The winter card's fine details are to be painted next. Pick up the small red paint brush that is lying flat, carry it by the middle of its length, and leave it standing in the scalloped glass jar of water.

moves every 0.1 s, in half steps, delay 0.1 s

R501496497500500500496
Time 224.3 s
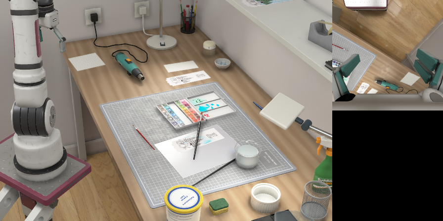C533 R389716687500600500418500557120e396626604

R506498495500498500500
R518502492500494500486
R540506486500490500500
R560510481500484500485
R579518475500478500500
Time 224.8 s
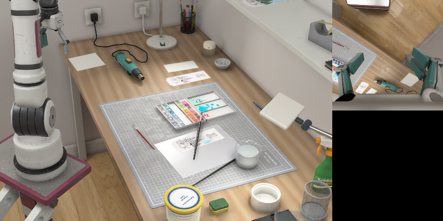C533 R397718684500600500414500550096e397625602

R589524468500474500479
R596530464502474499500
R597534462502474499476
R596536460500472500500
R594538461499472498479
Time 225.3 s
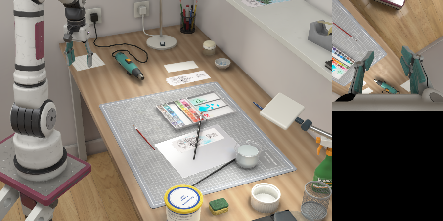C533 R422728675499600500404499527058e402625600

R592544460499472498500
R591548458499472498484
R587550460500472500500
R585554461502472499491
R584560459501472497500
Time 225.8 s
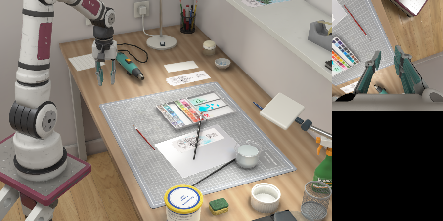C533 R447742665499600500400499501024e411627605

R581562456499470498500
R572566460499470498500
R570572461502468499500
R562576463502468499500
R556582463499468498500
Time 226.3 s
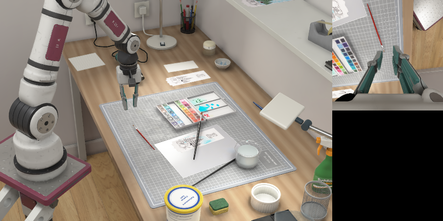C533 R467762654499600500404499473024e427634612

R545580468499470498500
R532570474502474499500
R520554482502480499500
R508536490501486497500
R504518494499492498500
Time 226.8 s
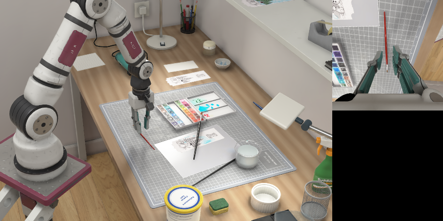C533 R475780648500600500412500453024e442643617

R501506497
hold
R499496498
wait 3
R497494499
R497492499
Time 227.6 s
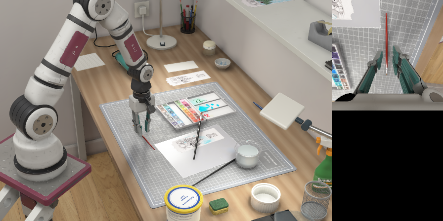C533 R475781647500600500413500451024e443643617

R499494498
hold
hold
R500500500502500499496
R500506500
R500514500
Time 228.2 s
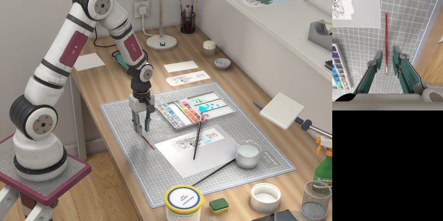C533 R475781647500600500413501451022e443644617

R499520503
R501522502
R501518502
R500514500
R500510500
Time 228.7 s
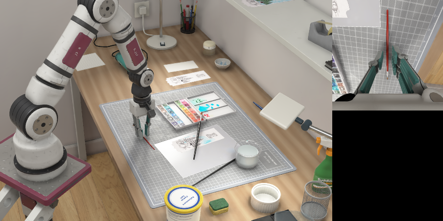C533 R475787648500600500413500451020e446648620

R499506498
R499504498501500502480
hold
hold
hold
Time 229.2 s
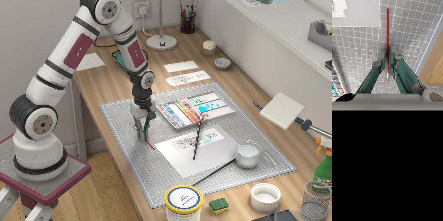C533 R476788648500600500413500452005e447648620

hold
hold
R499488498
R503472497499500498500
R512452492496500495500
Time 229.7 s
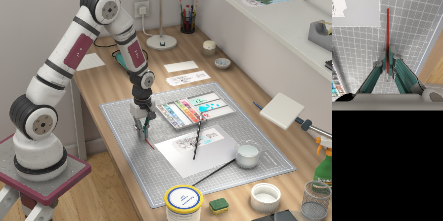C533 R476787648500600500413500451005e446647619

R523440487490500493500
R543434478485500491500
R560430468482500491500
R573430462480500490500
R577438462479500488500
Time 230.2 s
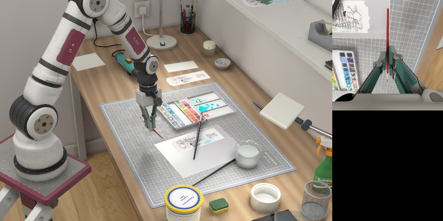C533 R487771642506599489413500451005e438641616

R583446460479500488500e495504513
R585452456479500488500
R587454455479500488500
R590458456479500488500
R590462456481500487500
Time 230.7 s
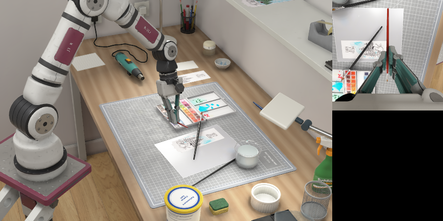C533 R510757631516594470413500451005e441643619

R589466454481498487500
R589468454481498487500
R594470455479500488500
R594474455478500486500
R593478453478500486500
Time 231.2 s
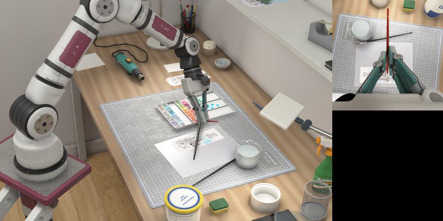C533 R535749619526585454413500451005e450651623

R593482453477498484500
R594486455477498484500
R594490455475500483500
R588496457473500484500
R574502464475498485500
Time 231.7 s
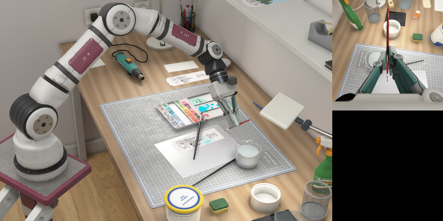C533 R560746606536568436413500451005e463668628

R557506471478498486500
R537506481484498490500
R524506489490498492500
hold
R500500500
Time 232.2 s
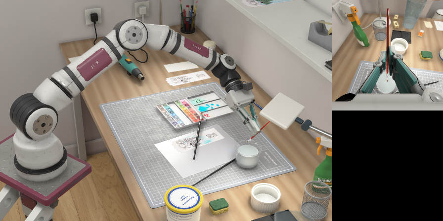C533 R572748600542554427413501450005e468679631

hold
hold
R497504499
R496514502
R494530507498502501500
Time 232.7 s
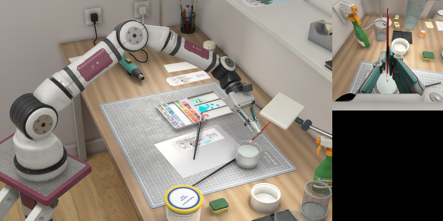C533 R572750601542554427413501450005e468679631

R492542510
R490552516
R488556517
R490548516
R492536510
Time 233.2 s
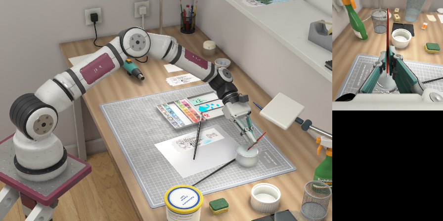C533 R570764605542553426413500451005e469688635

R494524507
R497518503
R498510501
R497506499
hold
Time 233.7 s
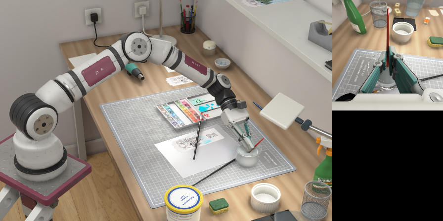C533 R569770606542553426413500451005e470692636

hold
R497498499500500500511
hold
hold
R499494498
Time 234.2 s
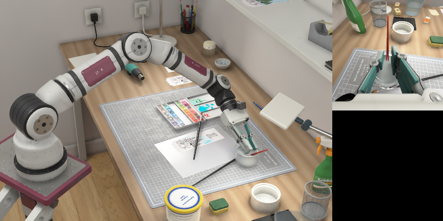C533 R569770606542553426413500451017e470692636

R500492500
R495488504
R490482511
R486466522
R481450531500500500528
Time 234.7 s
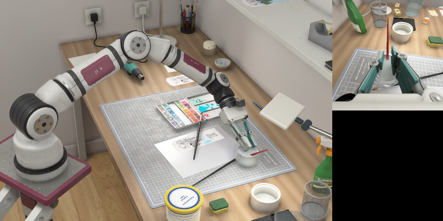C533 R568766609542553426413500451017e468689637

R478442534
R477440537500500500540
R480450529500502500540
R484462523500500500518
R492480510
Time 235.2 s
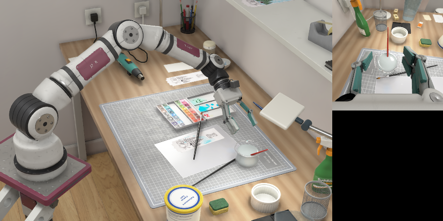C533 R563754617542553426413500451075e462681639

hold
hold
R499496498
hold
hold
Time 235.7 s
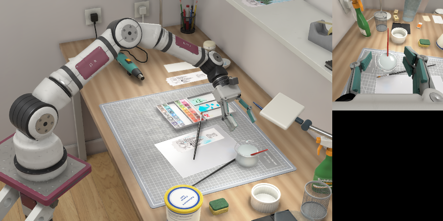C533 R563753618542553426413500451075e462681639

hold
hold
hold
hold
hold
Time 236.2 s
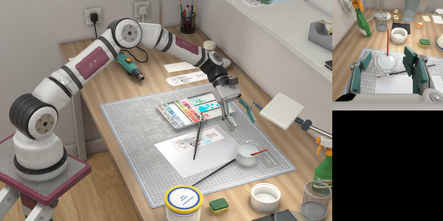C533 R563753618542553426413500451075e462681639

done
